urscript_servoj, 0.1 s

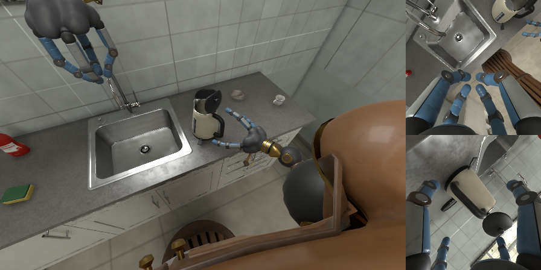R joints -34 -54 50 143 72 -28 -34, 482 -345 155, 90 35 -26, 24 9 97, 195, tips 0 -109 179, 109 0 179, 0 109 179, -109 0 179. L joints 37 114 -70 102 -62 102 -17, 581 79 501, 0 0 -100, 0 -100 0, 24, tips 0 21 179, 22 0 179, 0 -22 179, -22 0 179. Torso joints 416. Camera 102 -31 742, 55 -24 -80, -40 -92 0
servoj([-0.5951, -0.9383, 0.8735, 2.4877, 1.2505, -0.4918, -0.5897]) # right
rq_move(0) # right
set_thumb([0.000, -0.109, 0.179]) # right
set_index([0.109, 0.000, 0.179]) # right
set_middle([0.000, 0.109, 0.179]) # right
set_ring([-0.109, 0.000, 0.179]) # right
servoj([0.6442, 1.9933, -1.2293, 1.7875, -1.0747, 1.7828, -0.3002]) # left
rq_move(224) # left
set_thumb([0.000, 0.021, 0.179]) # left
set_index([0.022, 0.000, 0.179]) # left
set_middle([0.000, -0.022, 0.179]) # left
set_ring([-0.022, 0.000, 0.179]) # left
set_torso([0.416])

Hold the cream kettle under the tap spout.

servoj([-0.6067, -0.8987, 0.8687, 2.4715, 1.2055, -0.5087, -0.5662]) # right
rq_move(8) # right
set_thumb([0.000, -0.105, 0.179]) # right
set_index([0.104, 0.000, 0.179]) # right
set_middle([0.000, 0.104, 0.179]) # right
set_ring([-0.104, 0.000, 0.179]) # right
servoj([0.6438, 1.9931, -1.2299, 1.7866, -1.0749, 1.7831, -0.3007]) # left
set_thumb([0.000, 0.022, 0.180]) # left
